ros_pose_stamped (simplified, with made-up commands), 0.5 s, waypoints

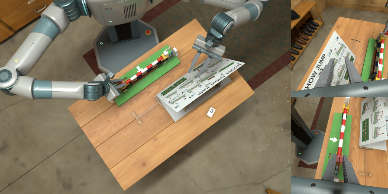R 456 -85 1031, -19 45 -87, 92 38 -1, 19. L 510 262 1152, 48 -42 -77, -65 -76 0, 34. Base. Camera 727 -33 2292, -14 4 -99, 24 97 1
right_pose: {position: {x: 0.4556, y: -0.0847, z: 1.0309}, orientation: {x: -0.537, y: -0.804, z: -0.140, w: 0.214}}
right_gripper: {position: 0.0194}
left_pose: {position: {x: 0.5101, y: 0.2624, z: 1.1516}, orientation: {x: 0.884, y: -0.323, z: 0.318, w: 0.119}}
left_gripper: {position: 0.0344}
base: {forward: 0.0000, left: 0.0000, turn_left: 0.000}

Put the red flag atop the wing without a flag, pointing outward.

right_pose: {position: {x: 0.4555, y: -0.0848, z: 1.0260}, orientation: {x: -0.537, y: -0.804, z: -0.140, w: 0.214}}
right_gripper: {position: 0.0544}
left_pose: {position: {x: 0.5100, y: 0.2620, z: 1.1517}, orientation: {x: 0.883, y: -0.323, z: 0.319, w: 0.118}}
base: {forward: 0.0006, left: 0.0003, turn_left: 0.000}
